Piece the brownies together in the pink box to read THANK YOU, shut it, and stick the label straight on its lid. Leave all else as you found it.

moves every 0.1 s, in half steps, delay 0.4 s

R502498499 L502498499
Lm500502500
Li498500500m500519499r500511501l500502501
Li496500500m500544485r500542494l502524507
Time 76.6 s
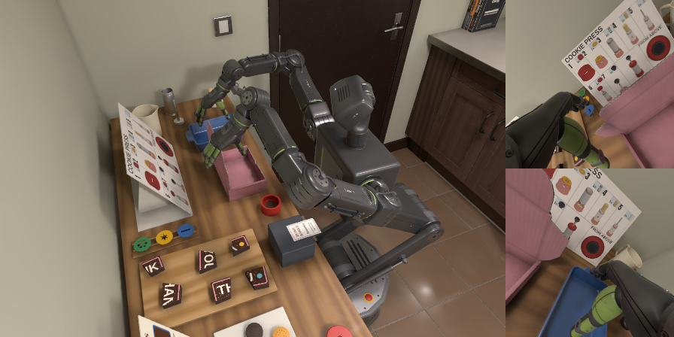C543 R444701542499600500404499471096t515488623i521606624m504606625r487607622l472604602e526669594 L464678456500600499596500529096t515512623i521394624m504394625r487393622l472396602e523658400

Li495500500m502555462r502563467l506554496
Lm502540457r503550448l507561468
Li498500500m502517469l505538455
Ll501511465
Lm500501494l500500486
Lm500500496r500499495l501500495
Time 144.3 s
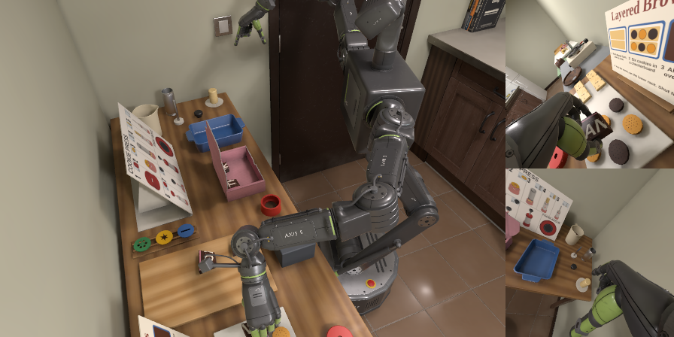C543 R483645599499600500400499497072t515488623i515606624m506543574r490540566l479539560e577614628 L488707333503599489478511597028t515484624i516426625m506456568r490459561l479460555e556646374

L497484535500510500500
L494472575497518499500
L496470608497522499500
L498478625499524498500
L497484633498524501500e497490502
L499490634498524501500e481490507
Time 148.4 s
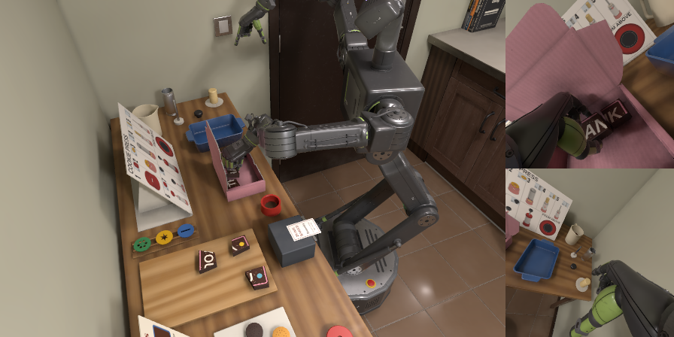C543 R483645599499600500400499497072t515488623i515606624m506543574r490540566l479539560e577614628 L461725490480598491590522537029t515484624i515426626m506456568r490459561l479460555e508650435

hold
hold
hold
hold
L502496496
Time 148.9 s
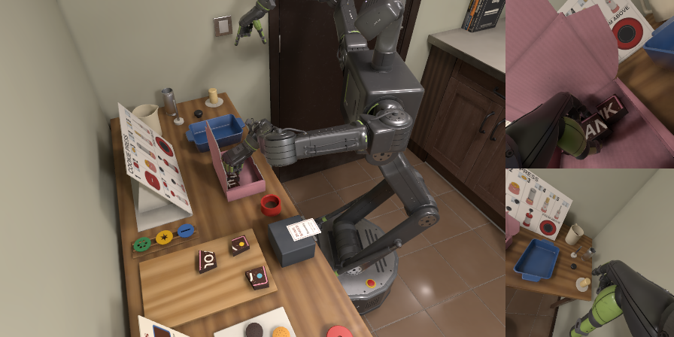C543 R483645599499600500400499497072t515488623i515606624m506543574r490540566l479539560e577614628 L461728489480598491590522537029t515484624i515426626m506456568r490459561l479460555e508653435

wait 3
L506500498t500497500i500502500
L510500501t500501500i500501500
L510500501t500502500i500498500
L508498502t500504500i500496500
L507492500497502509500t500507500i500490500m500500502r500500501l500500501
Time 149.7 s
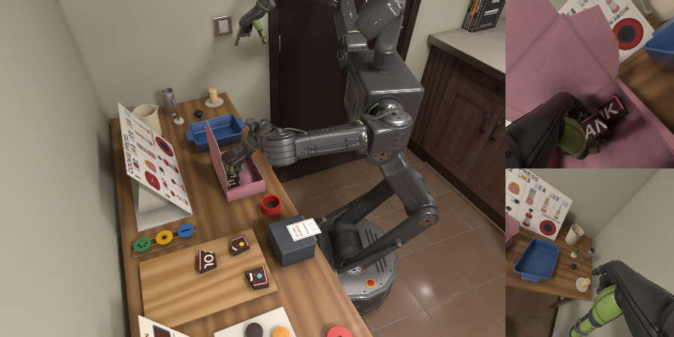C543 R483645599499600500400499497072t515488623i515606624m506543574r490540566l479539560e577614628 L461727489480598491590522537029t515484624i515426626m506456568r490459561l479460555e508653435

L506486498493504519500t500504500i500493500m500501504r500500502l500501502
L506484498492504524500t500501500m500501505l500501503e499512510
L506486498490504525500m500500504r500500502e500520507
L506490498491504523500r500500502l500500502e500520507
L506494498494502516500r500500502e499514510
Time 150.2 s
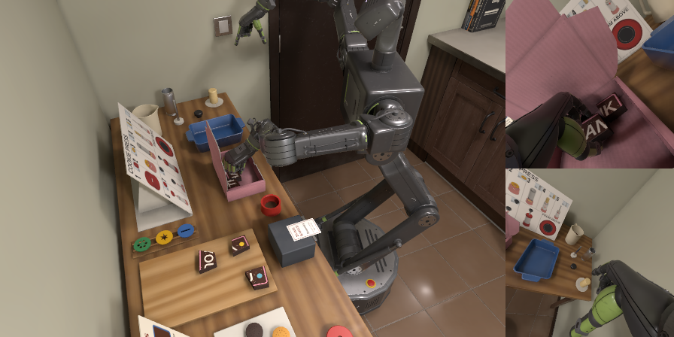C543 R483645599499600500400499497072t515488623i515606624m506543574r490540566l479539560e577614628 L463727490475596489589527536038t515490625i515419626m506456569r490459561l479460556e508653436

L504496500497502509500t500499500m500500501r500500502
hold
Lr500501501
hold
Lt500495500i500504500
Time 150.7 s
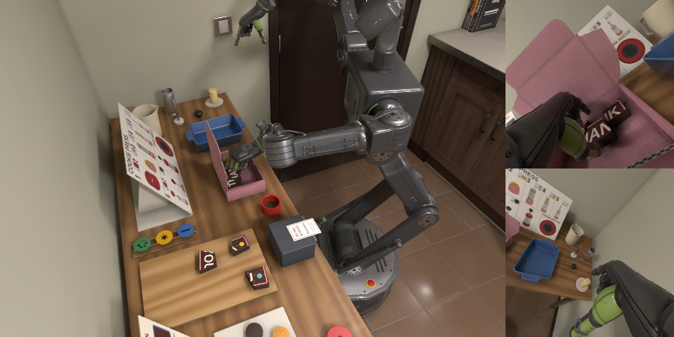C543 R483645599499600500400499497072t515488623i515606624m506543574r490540566l479539560e577614628 L463724490457589484583546530039t515490625i515417626m506456573r490459565l478460559e508657437

L503500498t500489500i500510500
L503502498t500489500i500511500
L501504497t500498499i500503499
L496504498t500496499i500505499m500500498r500500498l501500499
L494502494t500495499i500505499m500500497r500500497l500500498
L493500493m500500497r500500497l500500497
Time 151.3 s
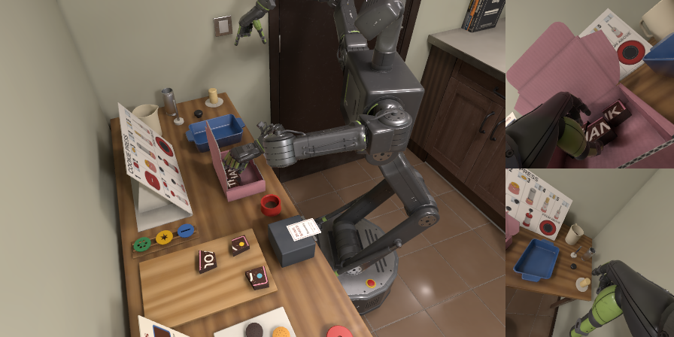C543 R483645599499600500400499497072t515488623i515606624m506543574r490540566l479539560e577614628 L463724490456588484583547530028t515483625i515423626m506456574r490460566l478460559e508657437

L491500494m500500497r500500497
L491498494t500498500i500502500m500500497r500499498l500500498
L492498495t500498500i500502500
L495496496t500498500i500502500r500499499
L498498497t500501501i500498501m500500506r500500505l501501504
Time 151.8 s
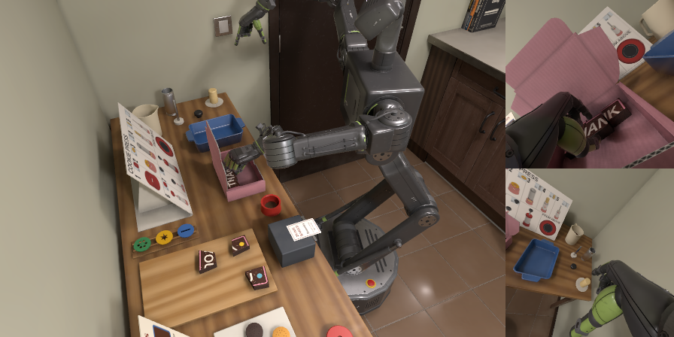C543 R483645599499600500400499497072t515488623i515606624m506543574r490540566l479539560e577614628 L461726489456588484583547530018t515476624i515430625m506457571r490460563l478460557e508658437

L501496497m500500506
L506492498i500498500
L510482501
L514468503e498478501
L514456503e498472501
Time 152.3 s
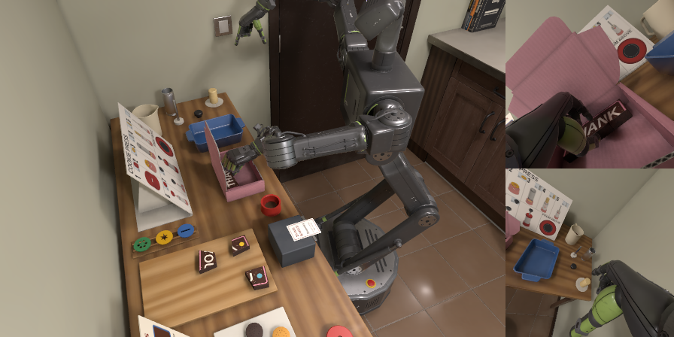C543 R483645599499600500400499497072t515488623i515606624m506543574r490540566l479539560e577614628 L460726488456588484583547530018t515476624i515431625m506457572r490459564l479461558e508658436

L514450503e499470498
L513452501e498474494
L510460501e501476497
L507472500
L504486500
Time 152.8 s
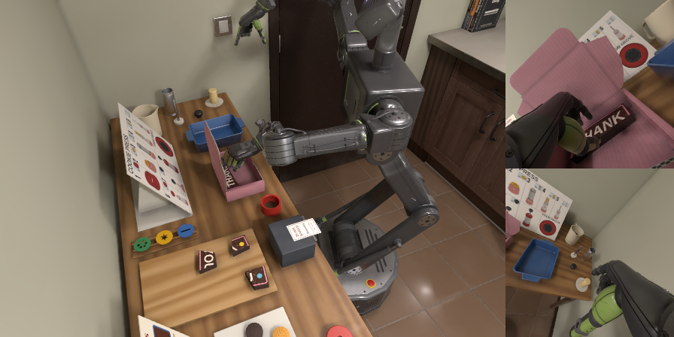C543 R483645599499600500400499497072t515488623i515606624m506543574r490540566l479539560e577614628 L462718489456588484583547530019t515477625i515430625m506457574r490459566l479461559e508652436

hold
hold
L530478476503492498500t500506500i500494500
L558460450508482497500t500518500i500482500
L567456419516474495500t500523500i500477500e518474436
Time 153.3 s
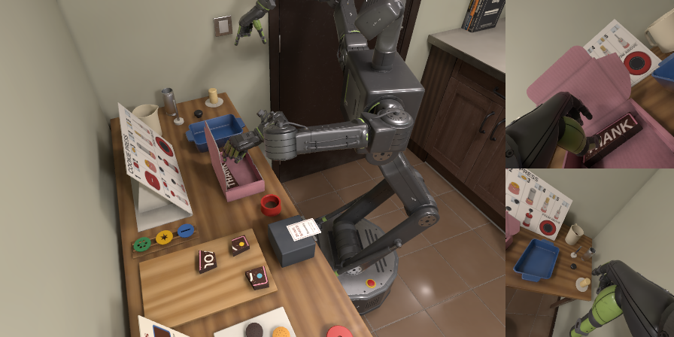C543 R483645599499600500400499497072t515488623i515606624m506543574r490540566l479539560e577614628 L464711490456588484583547530019t515477625i515430625m506457574r490459566l479461559e508648435

L560464394522468493500e529446419
L547472377525464491500t500508499e544444402
L532484370527460490500e559470388
L520494365526458488500e572494382
L509498366524460485500e582502387
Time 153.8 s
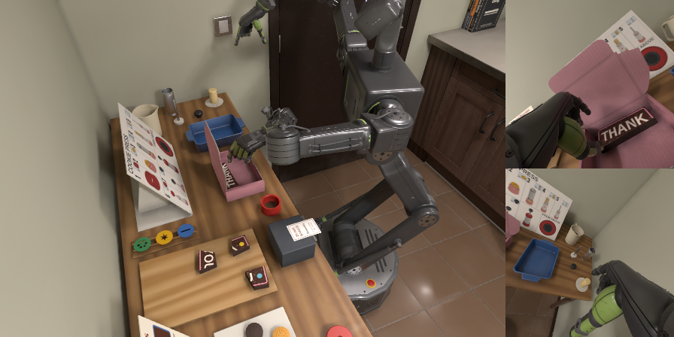C543 R483646599499600500400499497072t515488623i515606624m506543574r490540566l479539560e577614628 L475704477461591486579541546048t515496625i515410626m506457574r490459566l479461559e512642421

L497504366521460484500e581510407
L488508367518458484500e573510429
L479512371512456482500e553508454
L466516374510454482500e528510477
L454522380505452482500e501514497
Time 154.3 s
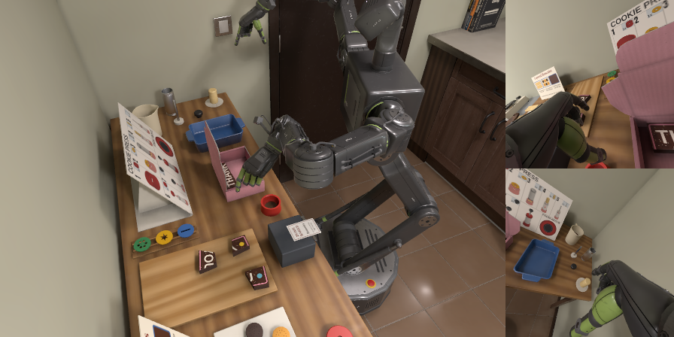C543 R483645599499600500400499497072t515488623i515606624m506543574r490540566l479539560e577614628 L481701441476597496559518579054t515500624i515406625m506457574r490459566l479461559e532639391

L443524389499452484500e473512520
L435524414497458488500e453510538
L430522436497462492500
L427520454500466496500
L426518474499472498500
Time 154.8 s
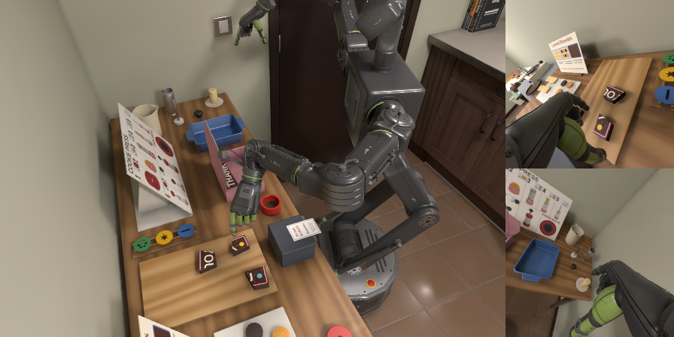C543 R483645599499600500400499497072t515488623i515606624m506543574r490540566l479539560e577615628 L472707407493600499520502598054t515500624i515406625m506457574r490459566l479461559e537642386

L430516491500478500500
L455510500
L485502503498498501500
hold
hold
